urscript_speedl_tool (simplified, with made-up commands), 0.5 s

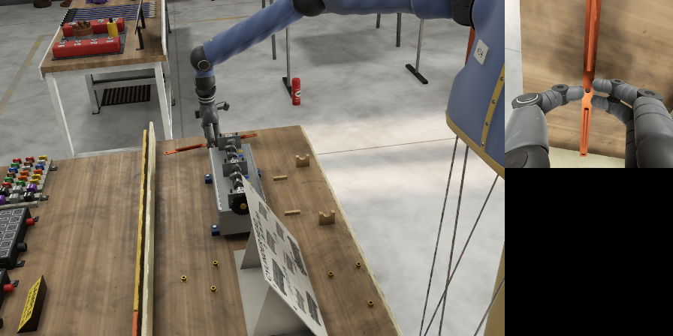R -215 1049 1894, 0 100 0, 33 0 -94, 10, tips 0 -19 159, 15 14 160, -15 14 161. Base. Camera 1081, -3 52 85, 100 5 0

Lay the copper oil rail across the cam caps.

speedl(in_tool([-0.006, 0.065, -0.215, 0.00, -0.01, -0.55]), a=5)
rq_move(255)
set_thumb([0.000, 0.000, 0.000])
set_index([0.000, 0.000, 0.000])
set_middle([0.000, 0.000, 0.000])
set_base([0.000, 0.000, 0.000])
